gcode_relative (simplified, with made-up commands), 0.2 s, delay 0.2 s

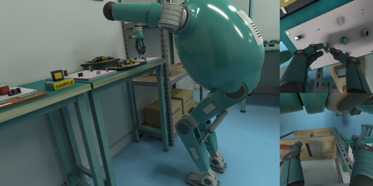R 220 -283 1035, 1 -1 -100, 0 100 -1, 126, tips 0 -75 146, 12 74 147, -12 74 147. L 476 -2 863, 1 -1 -100, 93 -36 1, 15, tips 0 16 145, 12 -15 147, -12 -15 147. Base. Camera -321 1001 949, 62 -73 -29, -78 -61 -12

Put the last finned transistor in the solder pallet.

T2 G91 G1 X-0.1 Y0.0 Z-6.4 A0.0 B0.0 C0.0 S14.9
